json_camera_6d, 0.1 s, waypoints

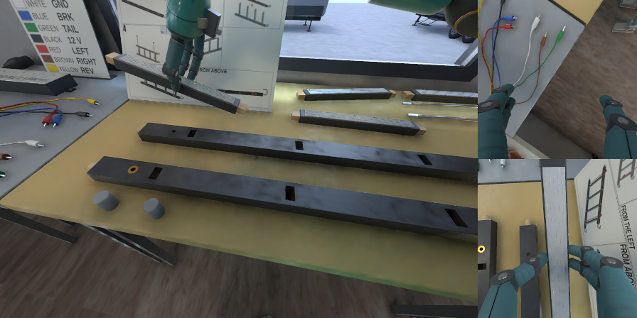R -121 -166 331, -39 51 76, 21 -76 62, 27, tips 0 -21 144, 12 23 146, -12 23 146. L -545 -27 131, -11 52 85, 33 82 -46, 126, tips 0 75 145, 12 -74 147, -12 -74 147. Base. Head -15 48. Camera 241, 0 -67 -74
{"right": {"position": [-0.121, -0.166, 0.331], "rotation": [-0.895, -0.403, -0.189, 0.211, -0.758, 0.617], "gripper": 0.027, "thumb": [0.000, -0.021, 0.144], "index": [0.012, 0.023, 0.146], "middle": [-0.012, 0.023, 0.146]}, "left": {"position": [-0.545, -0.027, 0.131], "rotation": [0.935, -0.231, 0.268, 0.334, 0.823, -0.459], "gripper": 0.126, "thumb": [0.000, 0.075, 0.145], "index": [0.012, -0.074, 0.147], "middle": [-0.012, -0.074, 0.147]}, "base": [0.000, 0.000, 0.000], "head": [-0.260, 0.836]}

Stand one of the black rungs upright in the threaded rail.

{"right": {"position": [-0.122, -0.169, 0.291], "rotation": [-0.785, -0.516, -0.342, 0.222, -0.750, 0.623], "gripper": 0.012, "thumb": [0.000, 0.011, 0.128], "index": [0.012, -0.003, 0.136], "middle": [-0.012, -0.004, 0.135]}, "left": {"position": [-0.545, -0.026, 0.130], "rotation": [0.937, -0.229, 0.265, 0.331, 0.829, -0.452], "gripper": 0.126, "thumb": [0.000, 0.075, 0.145], "index": [0.012, -0.074, 0.147], "middle": [-0.012, -0.074, 0.147]}, "base": [0.000, 0.000, 0.000], "head": [-0.246, 0.824]}
